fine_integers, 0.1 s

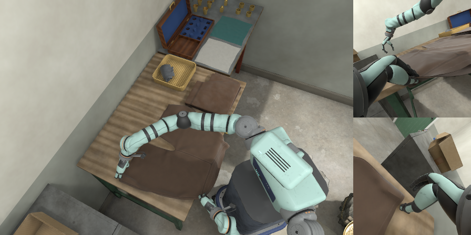R 715 -305 887, 9 -11 -99, 77 64 0, 48, tips 13 9 105, 18 70 105, 3 70 105. L 359 -68 820, -13 -58 -80, -65 66 -37, 0, tips 11 -34 105, 18 -41 105, 3 -43 106. Base. Camera 529 197 2148, -12 -49 -86, -95 32 -5
71549,-30486,88682,12772,27314,-913,4822,1251,896,10464,1813,6999,10510,334,6957,10497,35939,-6781,81982,9003,-25518,7597,0,1072,-3395,10523,1832,-4092,10512,345,-4282,10626,0,0,0

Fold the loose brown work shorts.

71741,-30399,88234,12652,27380,-905,4817,1265,920,10386,1810,7018,10511,338,6938,10500,35922,-6773,81985,9000,-25515,7592,0,1787,-7043,8484,1417,-1809,9153,437,-2901,9803,5,-2,3
